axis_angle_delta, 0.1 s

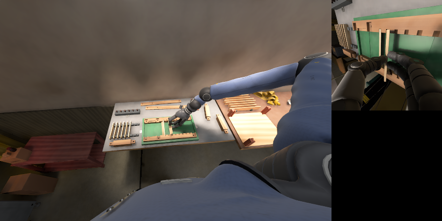R 576 -197 80, 6 57 -82, -14 -81 -57, 0, tips 0 -12 176, 15 10 178, -15 10 178. Base. Head -15 50. Camera 130 -28 836, 61 -16 -77, -26 -97 0

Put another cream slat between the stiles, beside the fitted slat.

position: 0.0 0.1 -0.2; rotation: 0.99 -0.15 0.00 0.6; thumb: 0.0 2.3 -1.2; index: 0.0 -1.8 -0.8; middle: 0.0 -1.8 -0.8
base: 0.0 0.0 0.0
